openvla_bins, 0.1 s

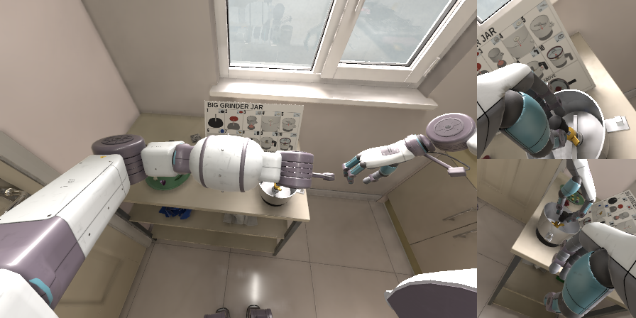R 429 69 633, 0 62 78, -98 -16 13, 33, tips 22 31 153, 34 84 154, 9 85 154. L 157 72 678, 0 62 79, 2 79 -62, 20, tips 21 -39 152, 34 -78 154, 9 -80 154. Base. Camera 1522, 0 -63 -78

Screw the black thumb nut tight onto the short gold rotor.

128 128 128 128 128 128 70 128 128 128 128 128 128 128 128 128 128 129 129 128 128 128 11 128 128 128 128 128 128 128 128 128 128 128 128
